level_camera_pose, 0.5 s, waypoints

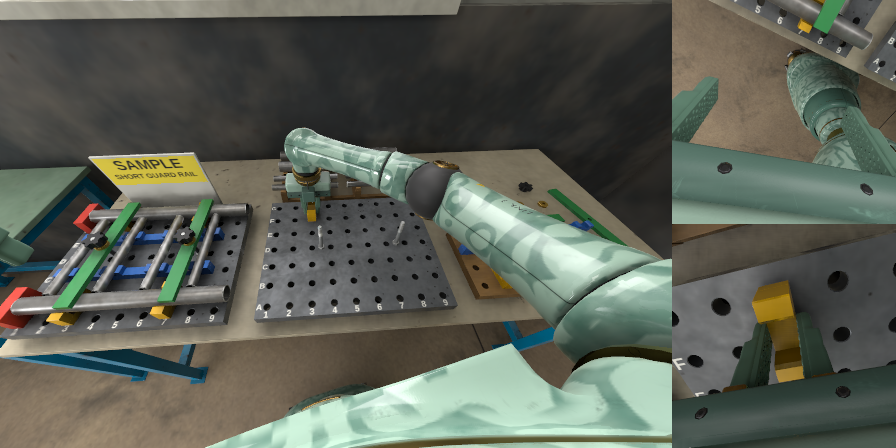R -72 482 452, -1 100 4, 100 0 7, 24. L -393 199 109, 1 100 0, 97 -1 26, 110. Base. Head -15 51. Camera 525, 0 77 63, 100 0 0
R482621363499600504600500507024 L402550277501600500597499526110 B500500500 E500500

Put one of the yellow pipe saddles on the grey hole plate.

R482622363499600504600500508036
